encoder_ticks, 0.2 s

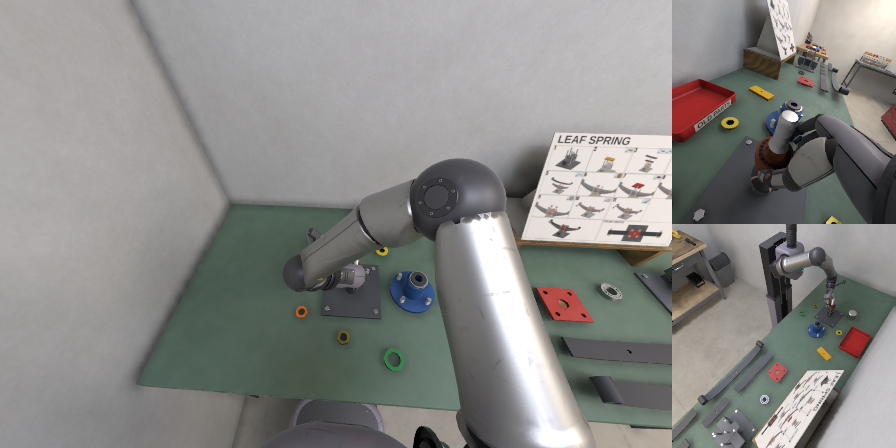R joints 123 -7 46 110 97 83 28, 430 -19 121, 53 -6 -85, -10 -99 0, 28, tips 12 11 105, 12 66 105, 5 36 54, -9 34 49. Torso joints 835. Base. Head 4 49. Camera 129 5 646, 66 5 -75, 7 -100 0
3451,1969,2573,3305,3146,2994,2367,28,12,11,105,12,66,105,5,36,54,-9,34,49,835,0,0,2048,2097,2601

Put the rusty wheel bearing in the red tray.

3543,2030,2615,3383,3129,2995,2290,13,14,26,103,14,51,103,5,37,54,-9,35,48,835,0,0,2048,2097,2601
